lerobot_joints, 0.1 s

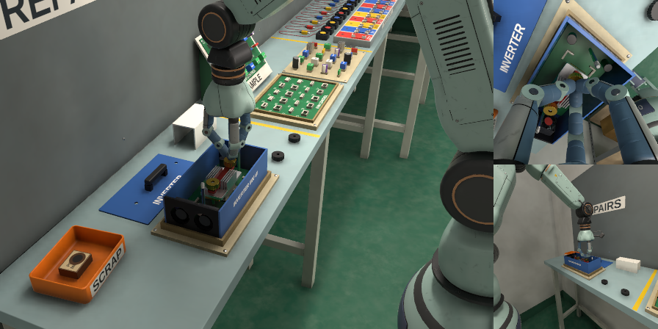R joints 10 8 110 2 51 163, 407 -70 92, 0 0 -100, -99 -11 0, 0, tips 0 -8 145, 7 3 145, -6 4 145. Torso joints 148. Base. Camera 48 700 613, 33 -77 -54, -92 -39 0
{"j1.pos": 9.7, "j2.pos": 8.1, "j3.pos": 110.3, "j4.pos": 2.5, "j5.pos": 50.7, "j6.pos": 162.6, "grip.pos": 0, "thumb_x.pos": 0.0, "thumb_y.pos": -8.1, "thumb_z.pos": 145.1, "index_x.pos": 6.7, "index_y.pos": 3.4, "index_z.pos": 144.7, "middle_x.pos": -6.3, "middle_y.pos": 3.6, "middle_z.pos": 144.8, "t1.pos": 147.6, "forward.pos": 0.0, "left.pos": 0.0, "turn_left.pos": 0.0}

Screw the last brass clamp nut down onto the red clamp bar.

{"j1.pos": 9.7, "j2.pos": 8.0, "j3.pos": 110.2, "j4.pos": 2.3, "j5.pos": 50.8, "j6.pos": 140.7, "grip.pos": 3, "thumb_x.pos": 0.0, "thumb_y.pos": -10.6, "thumb_z.pos": 146.7, "index_x.pos": 9.2, "index_y.pos": 5.1, "index_z.pos": 146.4, "middle_x.pos": -7.9, "middle_y.pos": 5.3, "middle_z.pos": 146.6, "t1.pos": 147.7, "forward.pos": -0.1, "left.pos": 0.2, "turn_left.pos": 0.0}
